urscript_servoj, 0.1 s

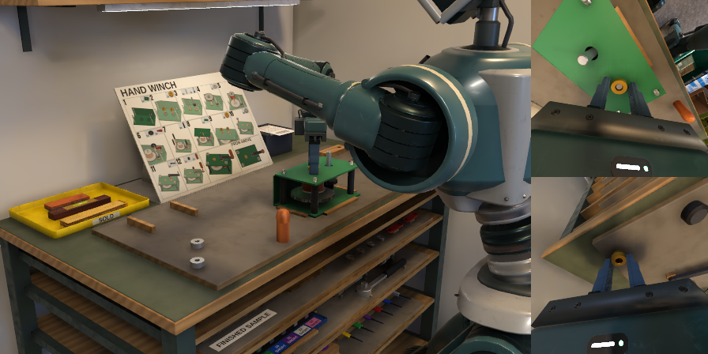R joints 107 107 -117 116 -109 64 -151, 353 -513 36, 36 -10 -93, 26 97 0, 25. L joints 104 0 -105 85 -74 78 -60, 415 -74 103, 0 1 -100, -62 78 1, 34. Torso joints 345. Base. Camera -303 941 490, 61 -72 -32, -76 -65 0
servoj([1.8740, 1.8630, -2.0416, 2.0273, -1.9100, 1.1145, -2.6310]) # right
rq_move(197) # right
servoj([1.8211, 0.0059, -1.8240, 1.4879, -1.2932, 1.3566, -1.0478]) # left
rq_move(177) # left
set_torso([0.345])
set_base([0.000, 0.000, 0.0000])

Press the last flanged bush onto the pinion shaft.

servoj([1.8765, 1.8594, -2.0128, 2.0614, -1.9078, 1.1522, -2.6018]) # right
rq_move(255) # right
servoj([1.8434, 0.0253, -1.8070, 1.5033, -1.2782, 1.3764, -1.0508]) # left
set_base([0.000, 0.000, 0.0003])
